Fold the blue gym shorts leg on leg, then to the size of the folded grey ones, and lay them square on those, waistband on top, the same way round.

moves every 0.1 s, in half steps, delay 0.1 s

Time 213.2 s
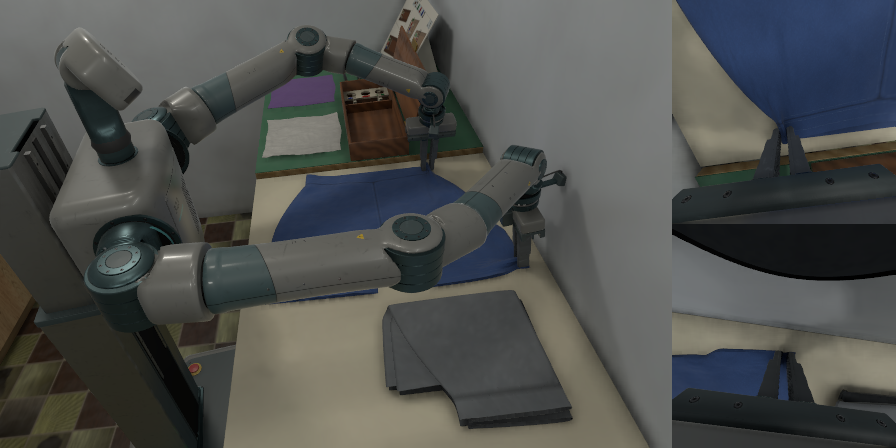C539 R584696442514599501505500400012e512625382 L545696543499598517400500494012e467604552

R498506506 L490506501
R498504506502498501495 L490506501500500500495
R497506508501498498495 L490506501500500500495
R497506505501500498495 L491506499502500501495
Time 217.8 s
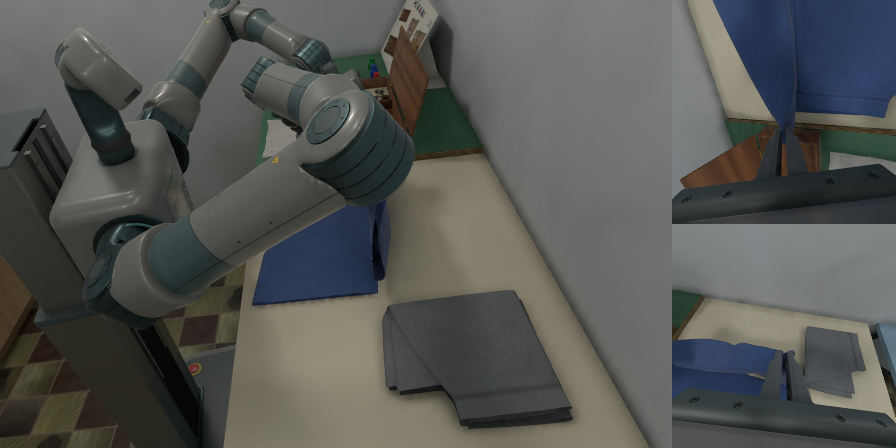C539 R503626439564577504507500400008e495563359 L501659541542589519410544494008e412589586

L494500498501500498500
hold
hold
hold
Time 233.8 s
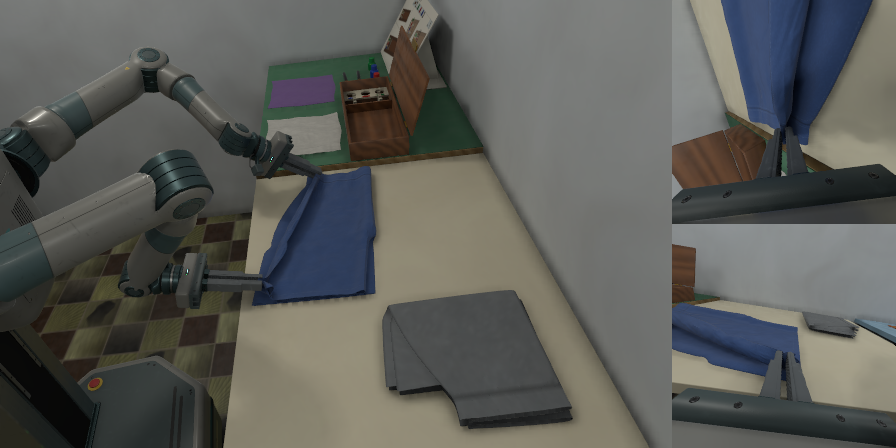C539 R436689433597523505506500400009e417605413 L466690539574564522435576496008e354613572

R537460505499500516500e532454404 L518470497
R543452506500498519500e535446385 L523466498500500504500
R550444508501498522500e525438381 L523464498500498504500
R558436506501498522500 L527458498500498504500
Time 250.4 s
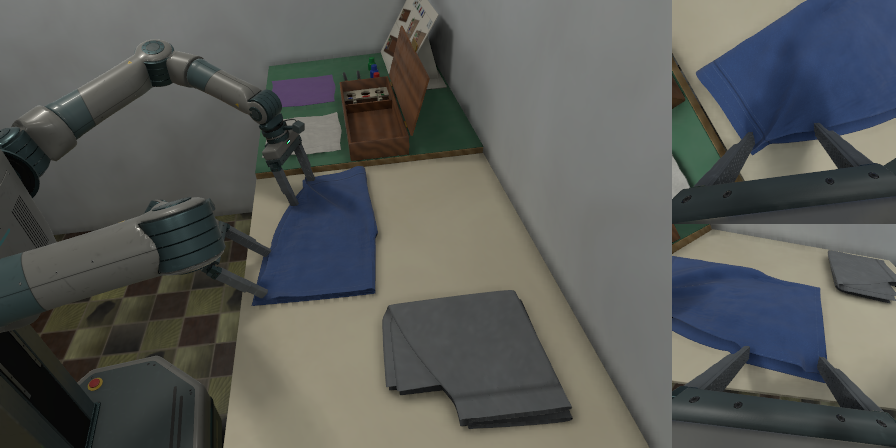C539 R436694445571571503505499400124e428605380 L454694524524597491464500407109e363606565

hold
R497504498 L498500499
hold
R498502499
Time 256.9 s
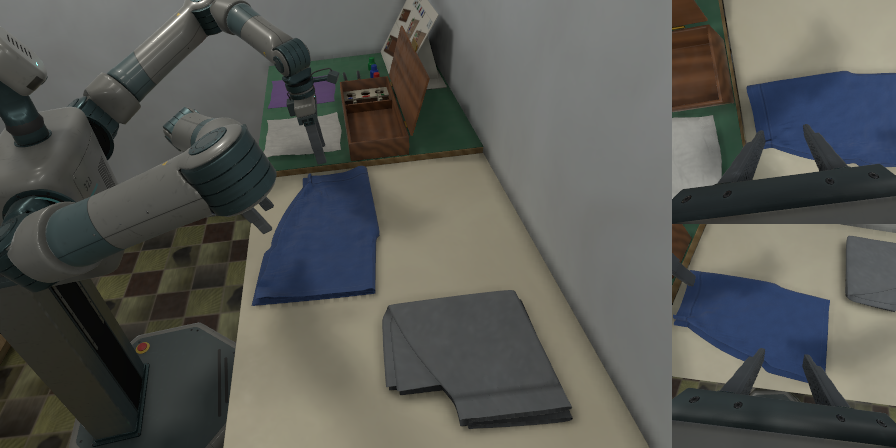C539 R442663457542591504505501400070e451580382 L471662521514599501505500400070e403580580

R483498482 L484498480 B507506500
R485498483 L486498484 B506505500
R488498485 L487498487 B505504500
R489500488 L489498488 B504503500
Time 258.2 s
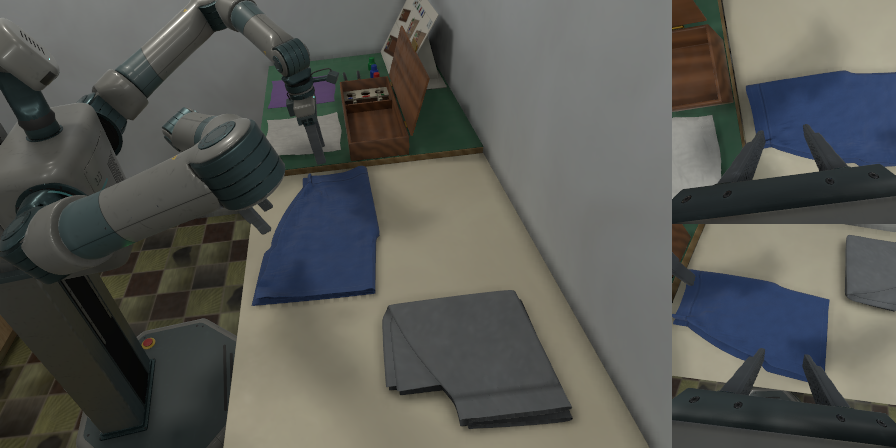C539 R442663456542591503505501400070e454579384 L471662520514599501505500400070e407579583

R500498514 L507498504499500502500
R504498531499500502497 L517498511499500502497
R507500552498500503500 L527500517498500503500
R511500566498500503500 L531500522497500505500
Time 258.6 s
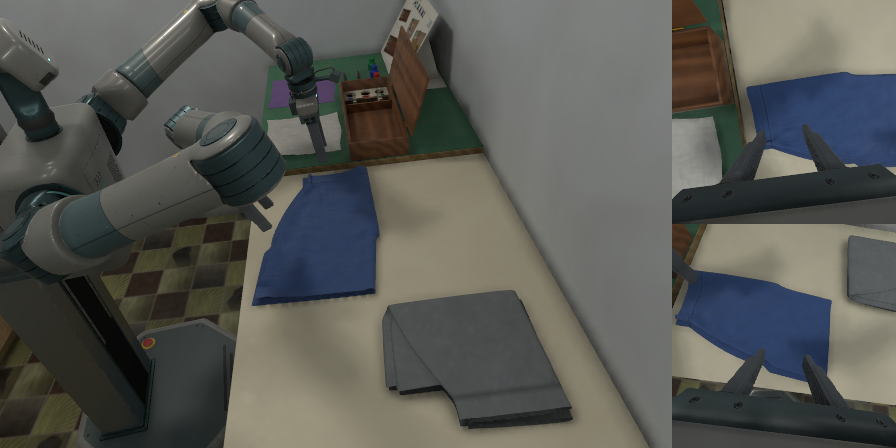C539 R442662459541591503505501400067e455579386 L473662522513599500505500400067e408579583

R511502580498500503500 L534502524496500507500
R514502591498500503500 L537502528496500507500
R516504602497500505500 L538504529496500507500
R520506612497500505497 L537506531496500507497
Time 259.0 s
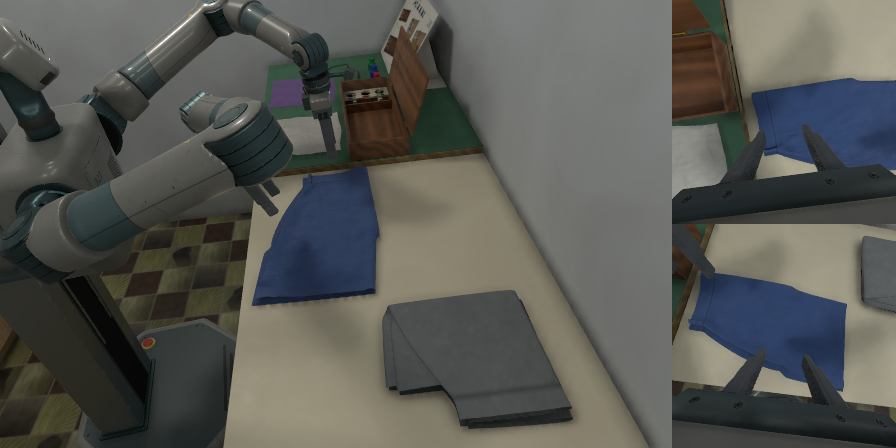C539 R445663474539592501505499400067e456580398 L479663526509600498505497400067e410583583

R523510618498500506500e498520600 L536510530496500507500
R526512625500500504500 L536512530496500507500
R526514627500500504500 L532516527496500507500
R526518627500498504500 L529518525496500507500
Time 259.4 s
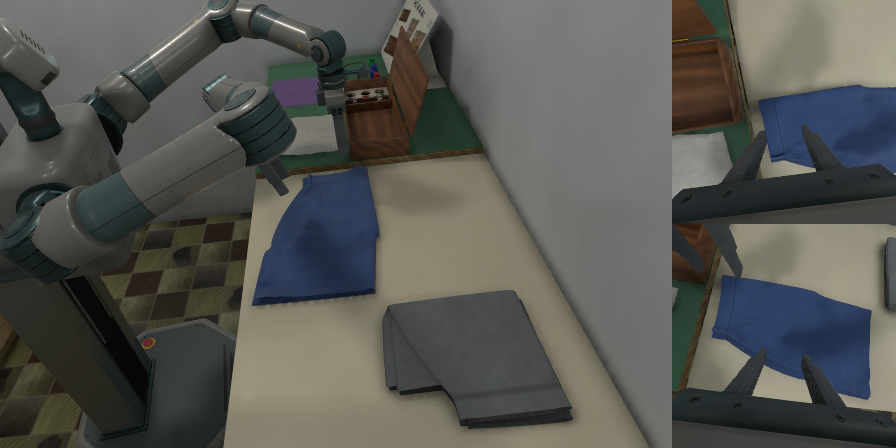C539 R449665495535594499505497400064e456583416 L486665532504600495506495400064e412587582

R528520624498498506500 L526520523496500507500
R530524618497500505497 L519522522497502508496
R529526608497500505500e474538597 L517526518498502506500
R528528598498500503500 L514528516498500503500
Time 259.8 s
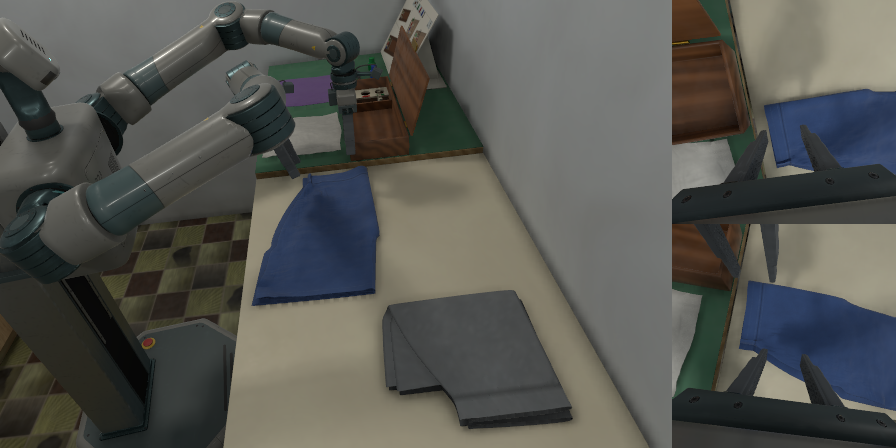C539 R454669517531595496505494400061e453589436 L491669536499600492505492400060e416592581

R527528585500500504500 L510530514499500502500
R525530573500500504500 L507530511499500502500
R526532556500498504500 L505530508
R524532544501498503496 L504530505500500500497
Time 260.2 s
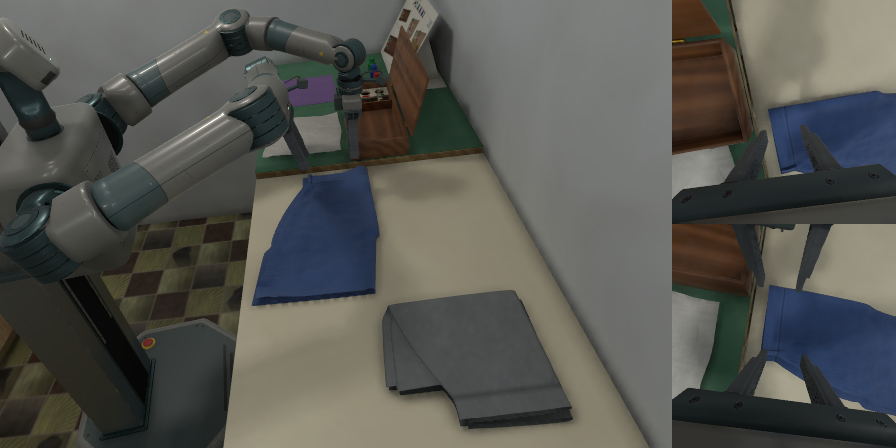C539 R459675532527596494505492400061e448596451 L493675539497600491505491401060e417596580

R521530530499498502500 L501528503
R518526521499500502500 L500526500
R513522513499500502500 L498522499
R513518506 L498520499
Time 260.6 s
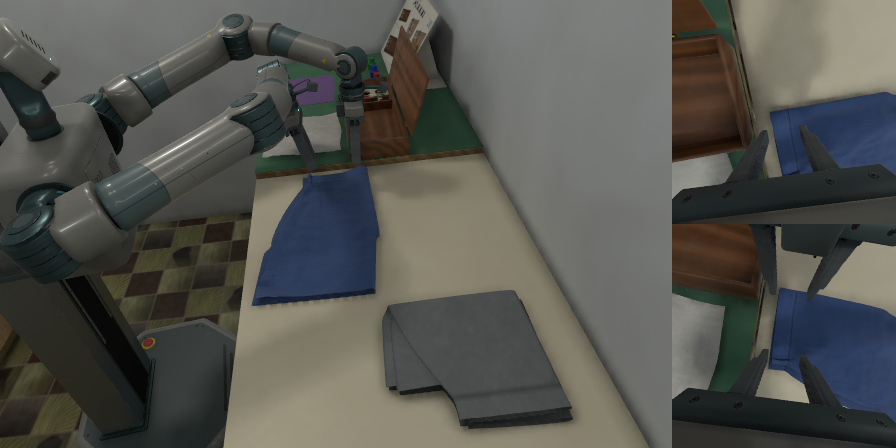C539 R463680538525596493505491401057e446602457 L493680540497600491505491401057e418599580

hold
R501504498500500500500
hold
hold
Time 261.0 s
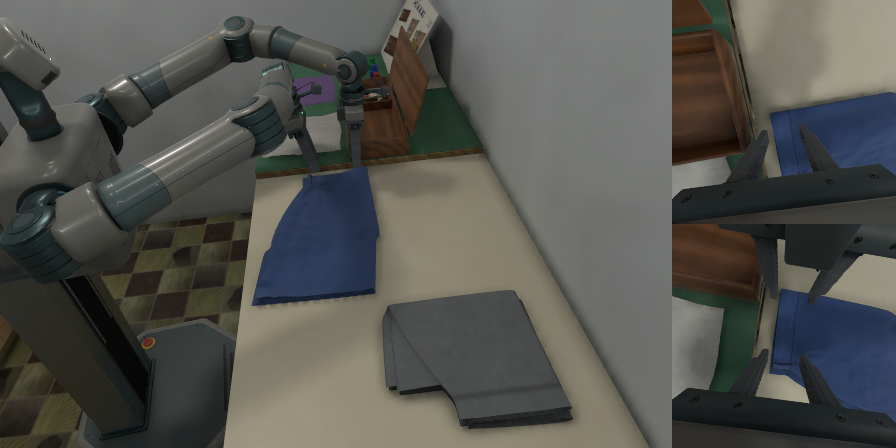C539 R464682538525597493506491401057e445605459 L493682540497600491505491401057e418601580

hold
R499506497501500503500 L498506499e506504494
R499516497 L498516499e506506494
R500528496501500506500 L497526498
R500534496500500507500 L497534498
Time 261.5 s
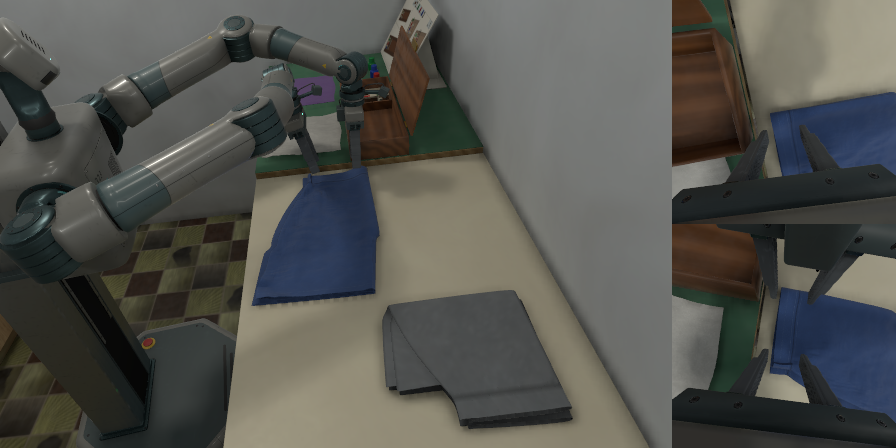C539 R464683538524597493506491401057e446606459 L493683540497600491505491401057e419601580

R500538496500500507500 L497538498
R499536497500502507500 L497538498
R499532497 L497532498
R498526496500500504500 L497526498
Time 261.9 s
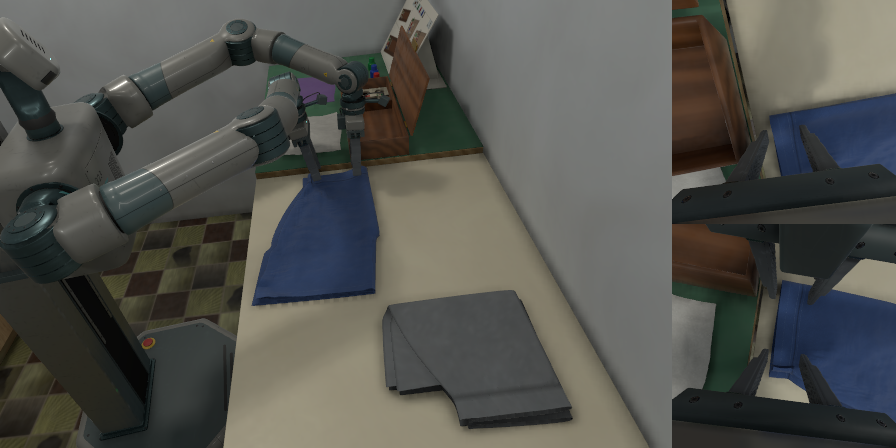C539 R465690538520598493506491401057e446611459 L493690540497600491505491401057e419604580

R498514496
L497506498
hold
hold
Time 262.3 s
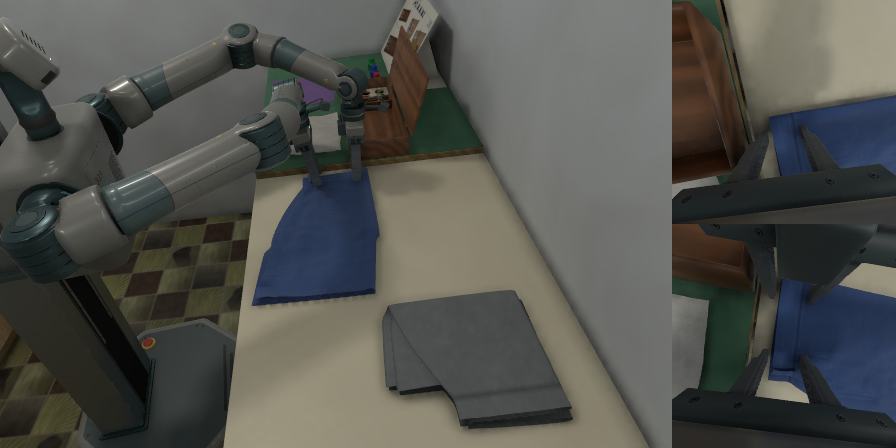C539 R465694538518598492506491401057e446613459 L493694540497600491505491401057e419606581

hold
R499500497
R499502497 L498500499
R499504497 L498502499
R498504499 L498504499
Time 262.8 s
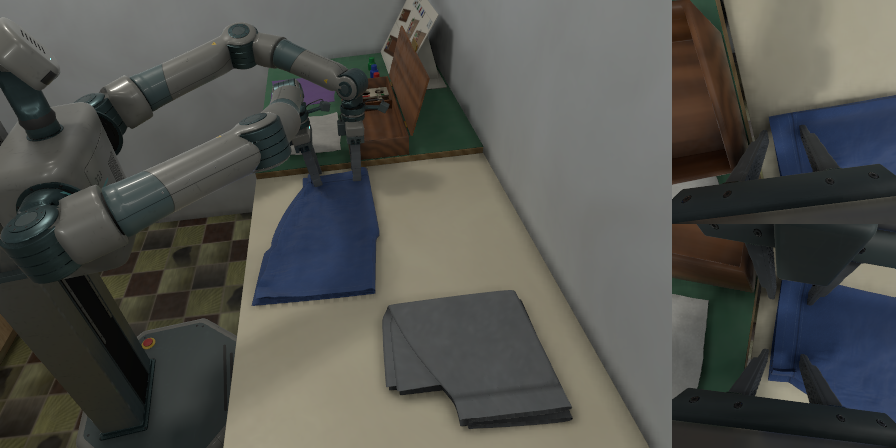C539 R465694538518598492506491401057e446614459 L493694540497600491505491401057e419606581

R498504499 L499504497
R498504499 L499504497
R499504497 L499504497
R498504496
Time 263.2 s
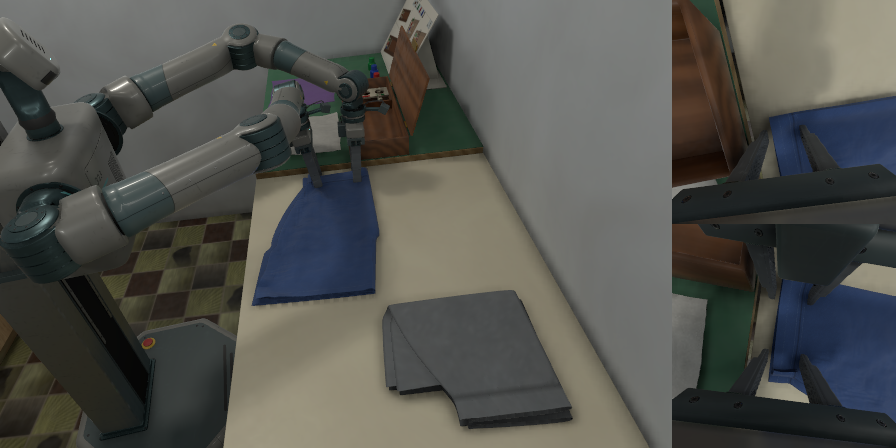C539 R465695538518598492506491401057e446615459 L493695540497600491505491401057e420606581

R498506496
R498506496 L497500498
R499506497
L498502499
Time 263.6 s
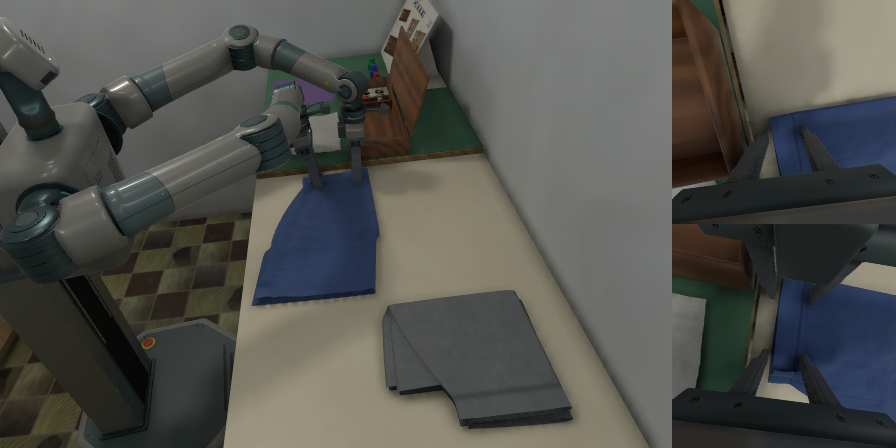C539 R465696538518598493506492401057e447615459 L493696540497600491505491401057e420607581

L500502500
R499504497
L499502497
hold
L498502499
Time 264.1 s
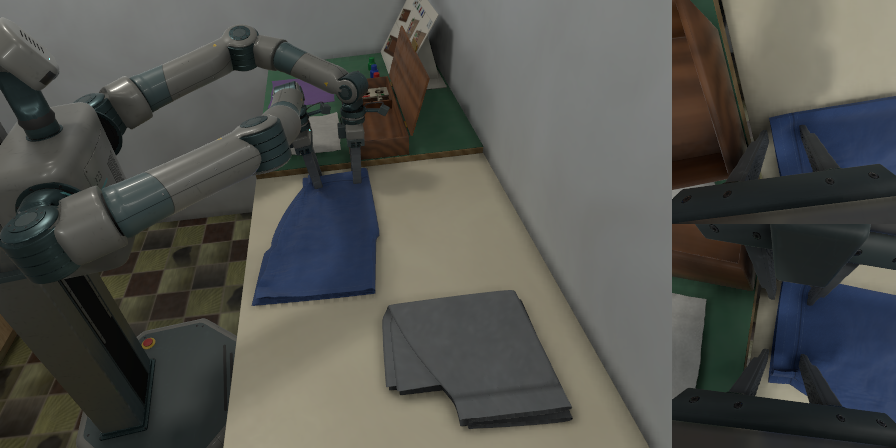C539 R465696538518598493506492401057e447615459 L493696540497600491505491401057e420607581

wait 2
R498504496500500500494 L499502497500500500493
R499504494 L499502494
R498504492500500500488 L498502492500500500488
R499502490 L498502492
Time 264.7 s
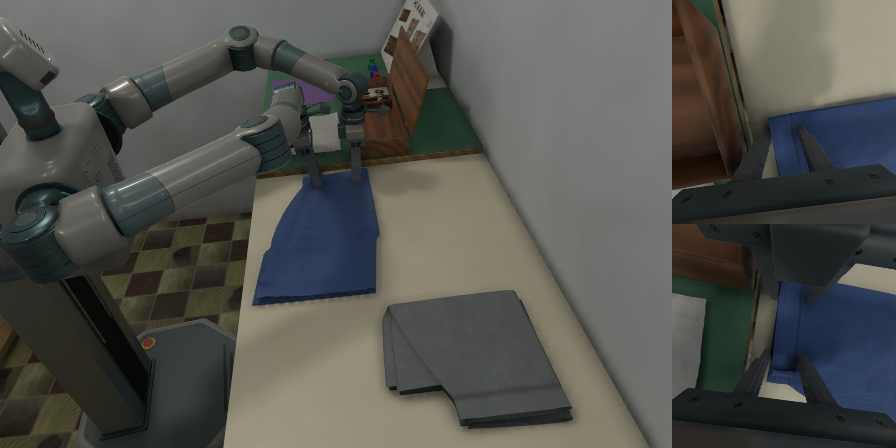C539 R465696538518598493506492400045e447615458 L493696540497600491505491401045e420607580

R499502490498500499493 L498502492502500501494
R500502488 L499502490
R500504488500500500494 L499504490502500501494
R500504488 L499504490
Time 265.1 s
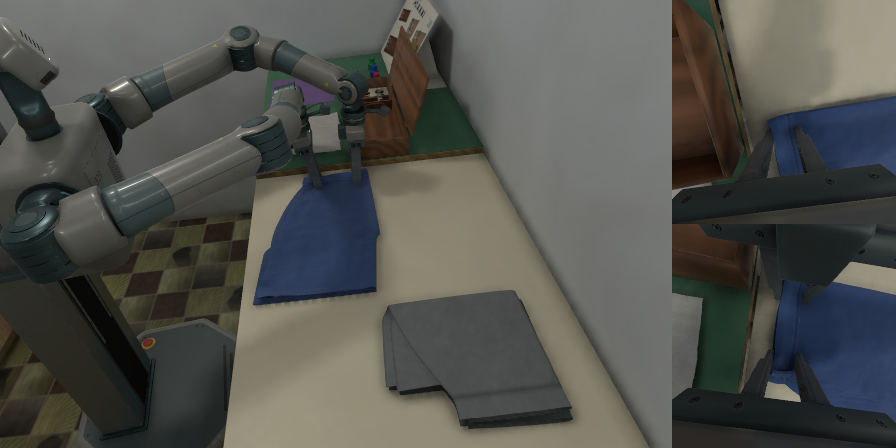C539 R465696536518598492506491401033e447615458 L493696538497600491505491401033e420607580

R499504490500500500495 L498504492500500500494
R500504488 L499504490
R499504490500500500493 L498504492501500498494
R499504487 L499504490
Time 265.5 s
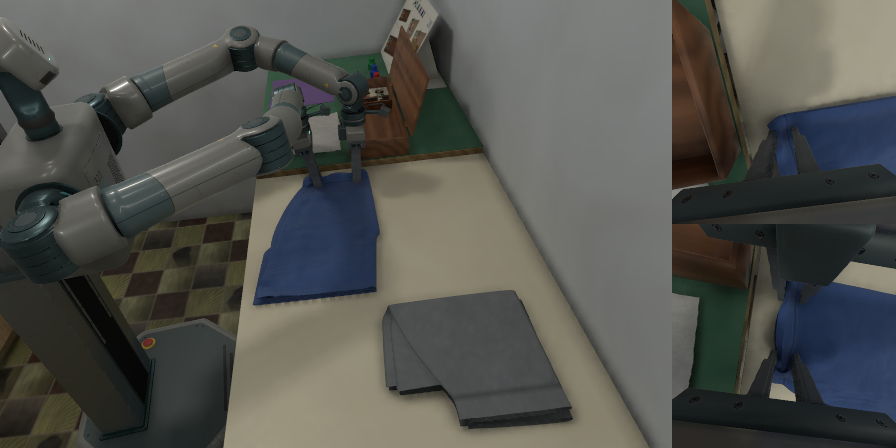C539 R465696535518598492506491401023e448615456 L493696537497600490505491401022e421607579

R499504490502500501493 L498504492502500501494
R500504488 L499504490
R499506490500500500491 L500506493502500501492
R499506490 L499504494
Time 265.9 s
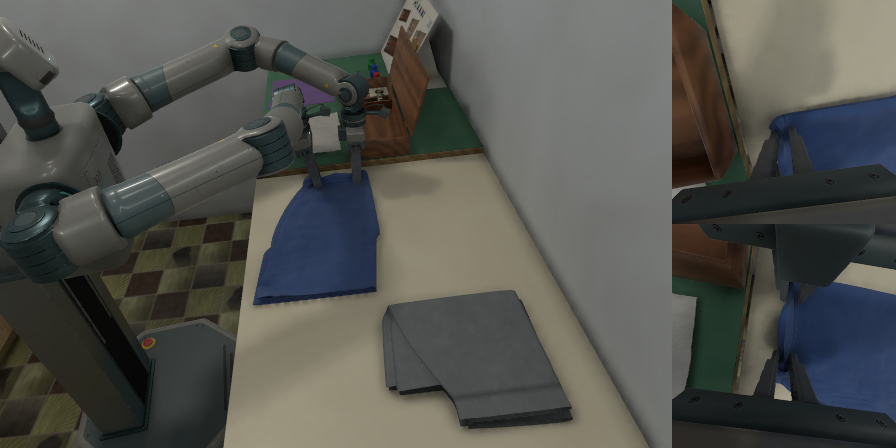C539 R465695534518598493506492400015e449615455 L493696536497600491505491401015e421607579

hold
R499506494
R499504494499500502493 L499504497500500500493
hold
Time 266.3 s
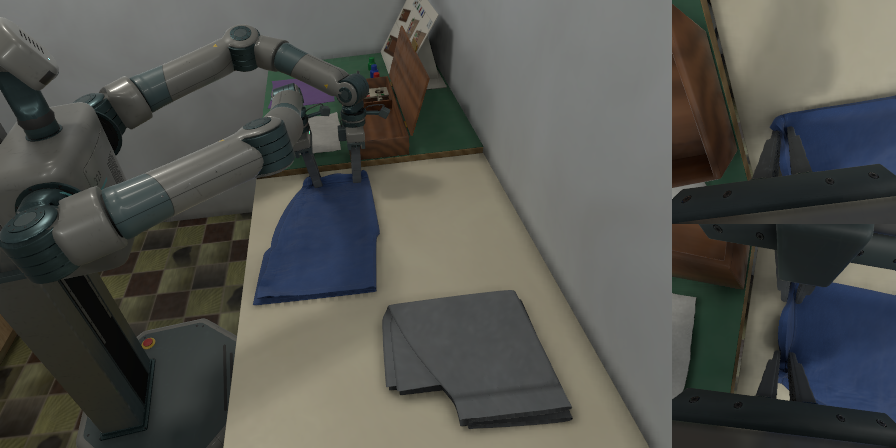C539 R465695534518598493506492401012e449614455 L493696536497600491505492401012e421607578

hold
L499506497
R499506494500502500494 L499506497500500500495
R499504494 L499504497
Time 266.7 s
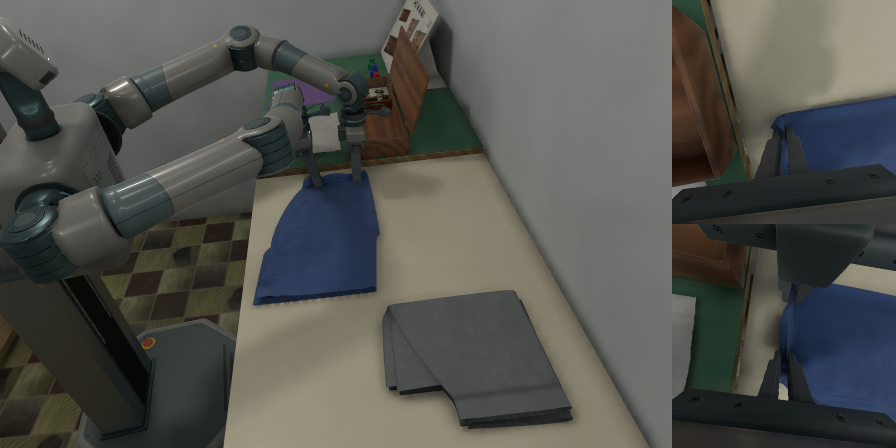C539 R465695533518598493506492401010e449614454 L493695536497600491505491401010e421607578

R499506497500500500495 L499506497500500500495
R499506497499500502495 L499506497500500500495
R499506497499500502495
L498506499
